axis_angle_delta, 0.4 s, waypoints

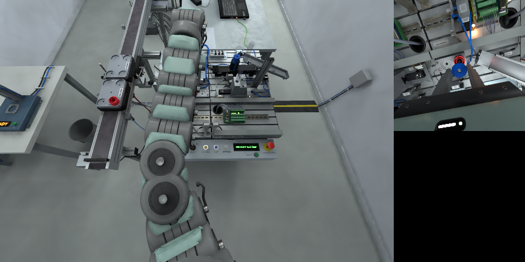R 793 9 922, 0 0 -100, 3 100 0, 39. Base. Camera 276 -1 1495, 36 0 -93, -1 -100 0

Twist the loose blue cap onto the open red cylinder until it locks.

position: -0.3 0.2 -5.3; rotation: 0.00 -0.02 -1.00 13.5; gripper: 2.9
base: 0.0 0.0 0.0
